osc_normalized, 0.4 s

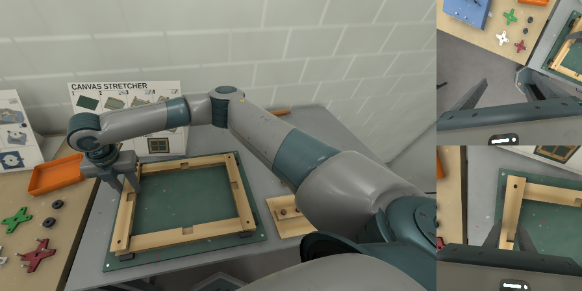R 522 109 45, 3 0 -100, -26 -97 -1, 39. L 340 434 302, 0 -1 -100, 28 -96 0, 128. Base. Head -25 46. Camera 128 -31 565, 63 -29 -72, -42 -91 0

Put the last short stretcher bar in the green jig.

[0.002, -0.005, -0.062, 0.000, 0.000, 0.000, 0.54, 0.000, 0.000, 0.000, 0.000, 0.000, 0.000, -1.00, 0.000, 0.000, 0.000, 0.000, 0.000]
